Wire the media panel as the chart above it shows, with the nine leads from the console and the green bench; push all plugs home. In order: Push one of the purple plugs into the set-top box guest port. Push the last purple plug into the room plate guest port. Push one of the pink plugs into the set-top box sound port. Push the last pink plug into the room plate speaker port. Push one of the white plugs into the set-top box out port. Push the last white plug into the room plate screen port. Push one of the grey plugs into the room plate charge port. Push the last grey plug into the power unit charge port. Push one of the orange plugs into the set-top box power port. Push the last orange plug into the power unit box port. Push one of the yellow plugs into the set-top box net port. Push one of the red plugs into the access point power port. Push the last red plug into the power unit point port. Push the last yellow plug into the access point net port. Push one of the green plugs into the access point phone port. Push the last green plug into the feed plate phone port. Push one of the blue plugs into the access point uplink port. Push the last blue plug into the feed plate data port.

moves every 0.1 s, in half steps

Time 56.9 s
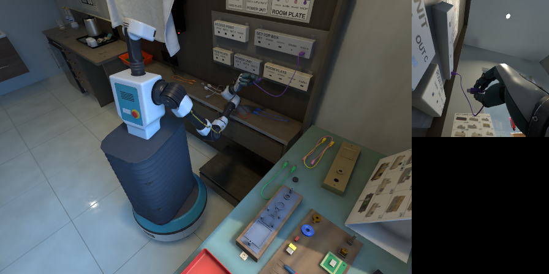C542 R555655532590485458475405480004t515536624i524554626m506556625r490543556l478542551e485707487

R576544534493466495500
R572528500494476497500
R567510472496486498500
R563496455
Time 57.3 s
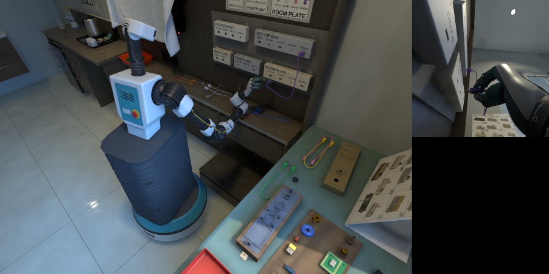C542 R570660532594482472476405479004t515536624i525553625m506556625r490543556l478542551e491704482

R564490444498498500500t502521492i497490496m500491496
R564488440t502517494i497492497m500493497
R564488442t502518494i497491497m499492497
R564488442t502520492i497490496m499491496
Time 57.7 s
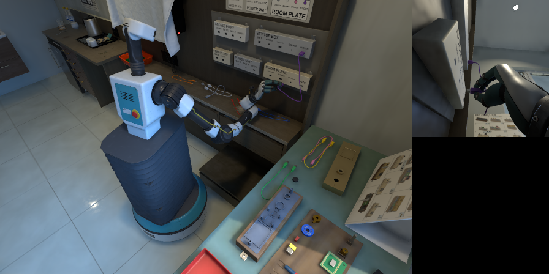C542 R584659520595482473476405480004t515536624i524554626m506556625r490543556l478542551e499698472

R564486442t502519493
R564486442t502517494i498491497m500493497
R558488447
R549490454
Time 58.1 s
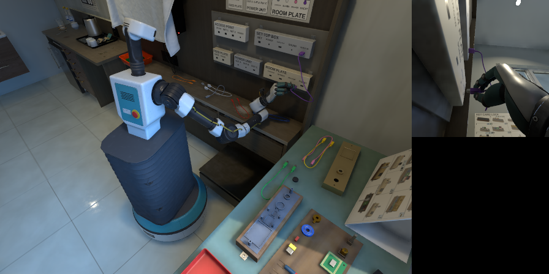C542 R597657509595481473476405480004t515535624i525554626m506556625r490543556l478542551e506692466

R532490466
R516492482
hold
hold
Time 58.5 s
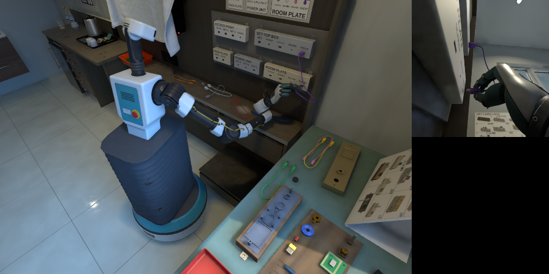C542 R601657505595482473476405480004t515535624i525554626m506556625r490543556l478542551e508689464

hold
hold
R498494502
R501494506500502502500
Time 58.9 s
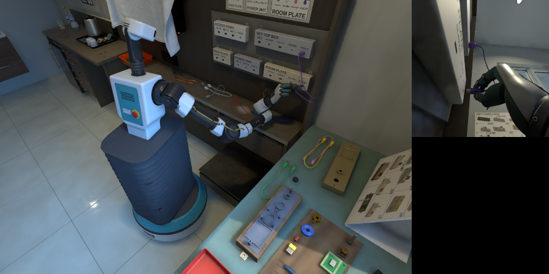C542 R601657506595482473476405480004t515535624i525554626m506556625r490543556l478542551e508689465

R503494508
R503494506500502502500
R502496504
R500496504
